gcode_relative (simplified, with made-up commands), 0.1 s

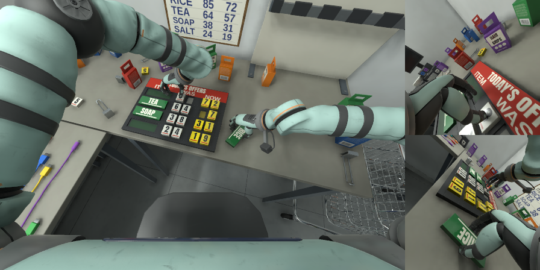R 397 -132 15, 0 0 -100, 65 76 0, 32, tips 13 15 105, 17 60 105, 4 60 105. L 560 110 37, 1 5 -100, -26 -96 -5, 35, tips 12 -15 104, 18 -62 105, 4 -63 105. Base. Head 0 54. Camera 141 -2 503, 45 0 -89, 0 -100 0

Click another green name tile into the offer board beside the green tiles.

T1 G91 G1 X0.0 Y0.0 Z0.0 A0.0 B0.0 C0.0 S17.6
T2 G91 G1 X-0.1 Y0.1 Z-2.6 A0.0 B0.0 C0.0 S35.1
